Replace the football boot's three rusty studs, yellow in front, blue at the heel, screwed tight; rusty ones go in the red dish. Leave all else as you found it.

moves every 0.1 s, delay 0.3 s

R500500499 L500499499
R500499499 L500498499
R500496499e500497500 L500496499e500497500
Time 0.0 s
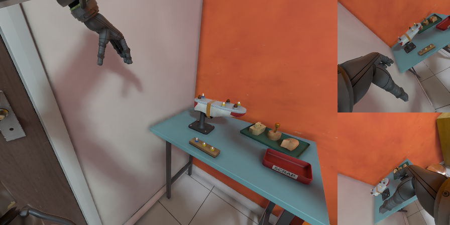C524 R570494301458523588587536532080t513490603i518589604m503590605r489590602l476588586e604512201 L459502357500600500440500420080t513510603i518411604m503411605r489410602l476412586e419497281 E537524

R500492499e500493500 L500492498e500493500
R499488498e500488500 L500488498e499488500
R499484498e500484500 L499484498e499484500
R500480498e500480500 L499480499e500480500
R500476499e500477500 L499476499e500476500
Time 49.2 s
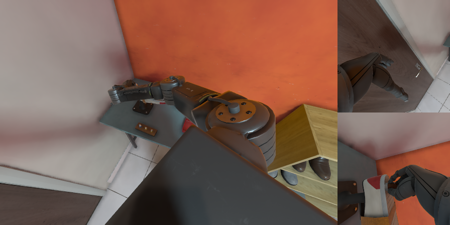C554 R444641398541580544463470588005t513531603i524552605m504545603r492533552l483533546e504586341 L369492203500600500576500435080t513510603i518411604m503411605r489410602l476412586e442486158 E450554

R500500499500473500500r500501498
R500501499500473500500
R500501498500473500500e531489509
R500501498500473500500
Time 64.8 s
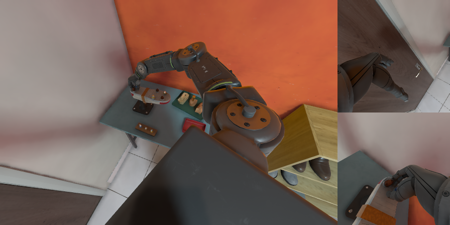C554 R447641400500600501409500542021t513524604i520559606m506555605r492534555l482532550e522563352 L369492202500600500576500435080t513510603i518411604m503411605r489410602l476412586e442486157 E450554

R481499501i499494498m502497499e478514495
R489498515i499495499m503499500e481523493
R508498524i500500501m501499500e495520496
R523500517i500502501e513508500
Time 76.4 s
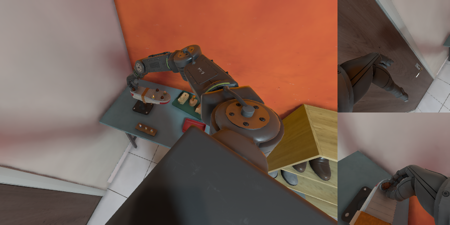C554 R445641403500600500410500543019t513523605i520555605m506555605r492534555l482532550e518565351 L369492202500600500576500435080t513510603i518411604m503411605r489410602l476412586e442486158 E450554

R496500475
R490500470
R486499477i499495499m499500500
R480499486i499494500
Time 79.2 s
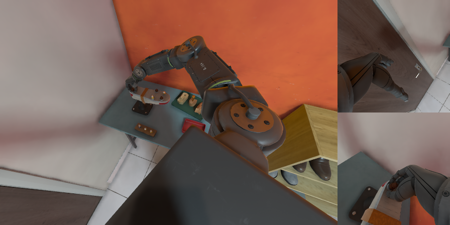C554 R442641395500600500410500543020t513524604i520556605m503556605r492534555l482532550e520559351 L369492202500600499576500435080t513510603i518411604m503411605r489410602l476412586e441486155 E450554

R515501512t494505499
Rt491508499
Rt494508499
Rt499502500
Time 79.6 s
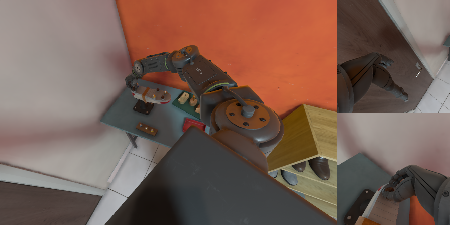C554 R444640403500600500409500542024t518517605i520554605m506555605r492534555l482532550e517565353 L368493203500600500576500435080t513510603i518411604m503411605r489410602l476412586e443486159 E450554

Rt501499500
Rt502498500
hold
hold
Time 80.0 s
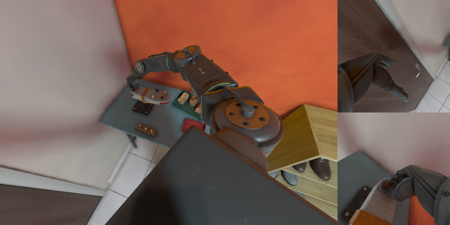C554 R445641402500600500409500542017t511525604i520555605m506555605r492534555l482532550e518565351 L369492202500600500576500435080t513510603i518411604m503411605r489410602l476412586e442486157 E450554

hold
hold
R507499497
R512498494
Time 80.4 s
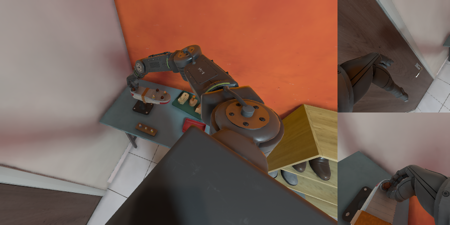C554 R445641403500600500409500542019t512524604i520555605m506555605r492534555l482532550e518565352 L369492202500600500576500435080t513510603i518411604m503411605r489410602l476412586e442486158 E450554

R509498486
R501499479e507485503
R493500472i500499500
R488500472
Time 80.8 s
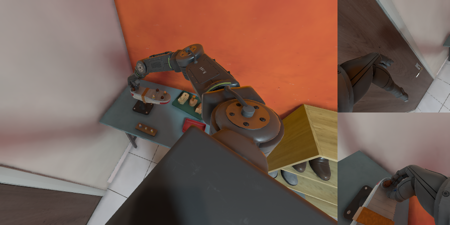C554 R447641402500600500409500542019t512523604i520555605m506555605r492534555l482532550e520565352 L369492202500600500576500435080t513510603i518411604m503411605r489410602l476412586e442486158 E450554

R483499482i499495499
R483500499i500498500
R491498521
R504500532i500501500
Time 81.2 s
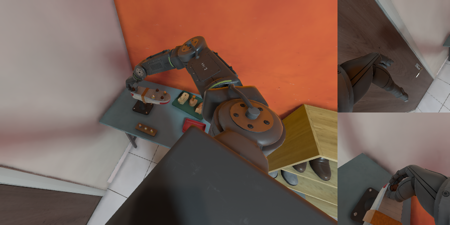C554 R444641394500600500409500542021t512524604i520556605m506558606r492534555l482532550e522559352 L369492202500600500576500435080t513510603i518411604m503411605r489410602l476412586e442486157 E450554

R519500525
R526500511
R517500493t496506499
R505500479t499502500
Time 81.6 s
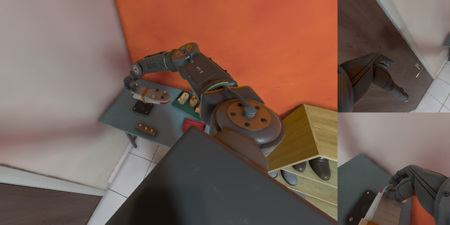C554 R442640401500600499409501542024t517518605i520555605m506555605r492534555l482532550e517564352 L369492203500600500576500435080t513510603i518411604m503411605r489410602l476412586e442486158 E450554

R494499471t500501500e502482503
R489499471i500497500
R483499482i500495500
R478499494499499500500i500495499m502497499
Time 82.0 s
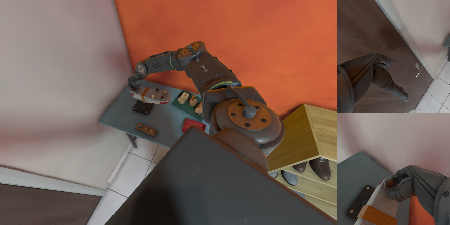C554 R446641399500600500409500542021t512524604i520559606m506555605r492534555l482532550e522563352 L369492202500600500576500435080t513510603i518411604m503411605r489410602l476412586e442486157 E450554

R484499509i500496499
R498498524m502499500
R511499523i500501500m501500500
R516500516
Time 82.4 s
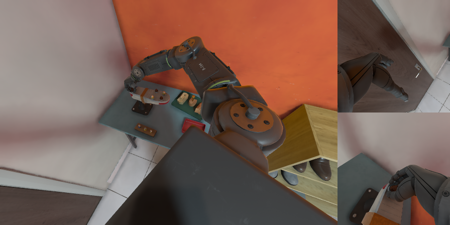C554 R441641395500600500409500542018t512524604i520554605m504555605r492534555l482532550e518559351 L369492202500600499576500435080t513510603i518411604m503411605r489410602l476412586e441486156 E450554

Rt495508499
R507501503t498506499
Rt500502500
Rt501500500
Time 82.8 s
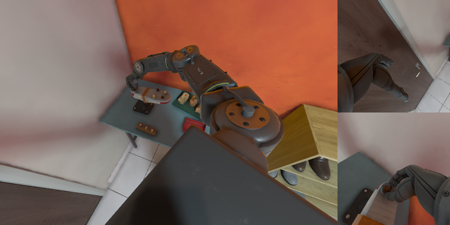C554 R444640403500600500409500542021t513521605i520555605m505555605r492534555l482532550e517565352 L369492203500600500576500435080t513510603i518411604m503411605r489410602l476412586e442486158 E450554

hold
hold
Rt500499500
hold
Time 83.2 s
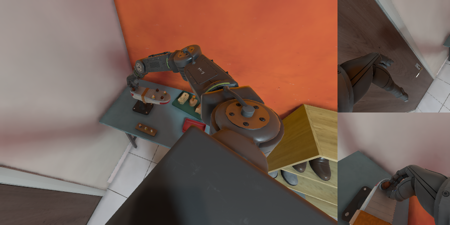C554 R445641403500600500409500542018t512524604i520555605m506555605r492534555l482532550e518565352 L369492202500600500576500435080t513510603i518411604m503411605r489410602l476412586e442486158 E450554

hold
hold
R503498497t500498500i500503500m500503500
R504498495
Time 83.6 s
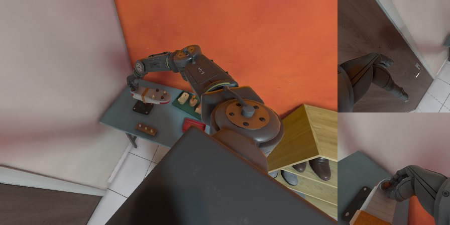C554 R445641403500600500409500542019t513523604i520555605m506555605r492534555l482532550e518565351 L369492203500600500576500435080t513510603i518411604m503411605r489410602l476412586e442486158 E450554

R503498493m500502500
R500499491
R498500489
R496499488
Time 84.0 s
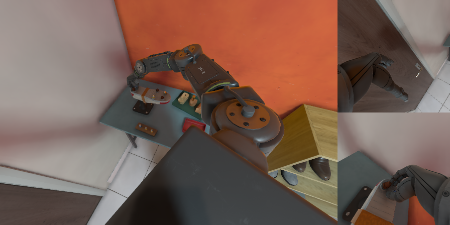C554 R445640402500600500409500542023t513522604i520557605m506557605r492534555l482532550e519565352 L369492202500600500576500435080t513510603i518411604m503411605r489410602l476412586e442486158 E450554

R497496490
R498493494500502500500
R500494497500513500500e493480502
R501496498500525500500e487475502
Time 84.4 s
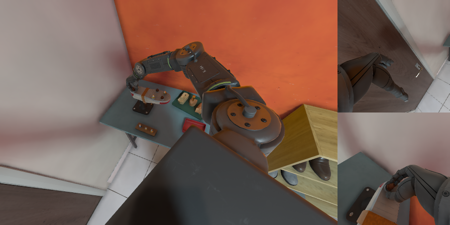C554 R444640399500600500409500542024t513521604i520558605m506558605r492534555l482532550e520563352 L369492202500600500576500435080t513510603i518411604m503411605r489410602l476412586e442486158 E450554

R501498498500535500500e488477500
R501499498500544500500e491494499
R500498499500552501500
R499498501501558501500
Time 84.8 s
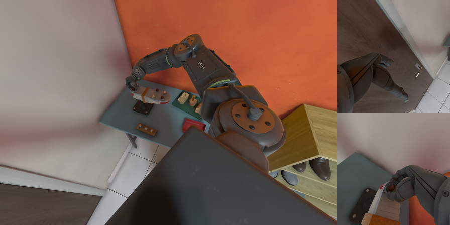C554 R444639398501600500417501556024t513521604i520558605m506558605r492534555l482532550e519558353 L369492203500600500576500435080t513510603i518411604m503411605r489410602l476412586e442486158 E450554

R500498502502557501500
R500501501502542500500
R501504500501524500500
R501504500
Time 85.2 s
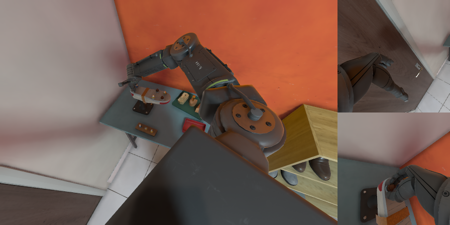C554 R444639398500600499460501592024t513521604i520558605m506558605r492534555l482532550e515557352 L369492202500600500576500435080t513510603i518411604m503411605r489410602l476412586e442486158 E450554

Rt500503500i500498500m500498500
R502500501500500500500t500505500i500496500m500495500
R501500500500498500500t500505500
Rt500504500i500496500m500495500
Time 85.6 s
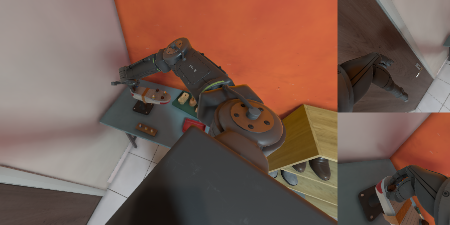C554 R444640399500600500487500599024t513521604i520558605m506558605r492534555l482532550e510560351 L369492202500600500576500435080t513510603i518411604m503411605r489410602l476412586e443486158 E450554

Rt500504500i500496500m500495500
Rt500504500i500496500m500495500
Rt500499500i500496500m500501500
Ri500496500
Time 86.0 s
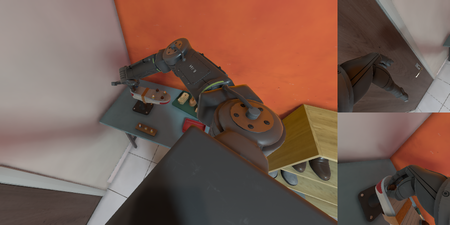C554 R444641399500600500486500599014t513526604i520553605m506552605r492534555l482532550e509560351 L369492202500600500576500435080t513510603i518411604m503411605r489410602l476412586e442486158 E450554

Ri500495500
Rt500504499i499499500m500497499
R501499499500498500500t501509498i499498499m499495499r500500499l500501499
R501499499500486500500t501510498r500500497l500500498
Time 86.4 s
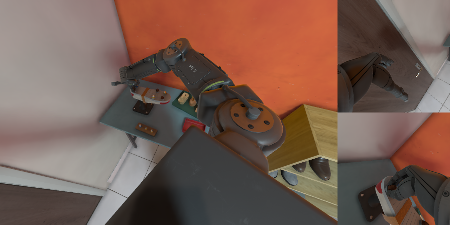C554 R444641399500600500486500599013t513525605i520549605m506553605r492534555l482532550e509560351 L369492202500600500576500435080t513510603i518411604m503411605r489410602l476412586e442486158 E450554

R501499499500472500500t501510497i499496498m500495498
R501499499500460500500t500510497i499495498m500494497l501500498e521494505
R501499499500455501500t500511497i499494498m500493497r500500498l501500498
R501499499500453501500t500513496m500492497r500500498
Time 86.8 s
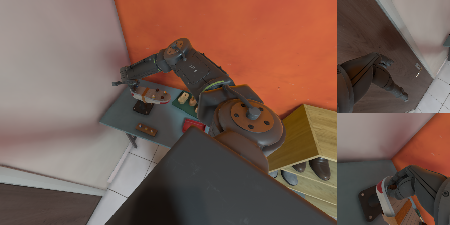C554 R444641399500600500479500598009t513528604i520549605m505551606r492534554l482533548e510560351 L369492202500600500576500435080t513510603i518411604m503411605r489410602l476412586e443486158 E450554

R501499499500454501500t500515495i499494498r500500498l500500498
R500499499500455500500m500491496r500500498l500500498
R500498500501457501500m499490495r500500498
R500498500501463501500r500500498l500501498
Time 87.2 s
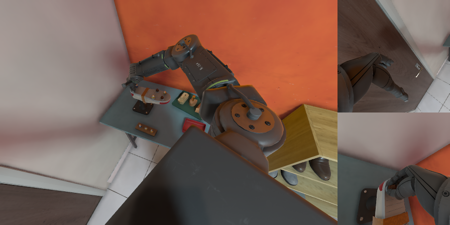C554 R444641398501600499435501576009t513529604i520548605m505552606r492533551l483533546e516558352 L369492202500600500576500435080t513510603i518411604m503411605r489410602l476412586e442486158 E450554

R500497499501470502500
R500495499500481501500
R500492499t500516494m500493497r499501499l500501499
R500488499
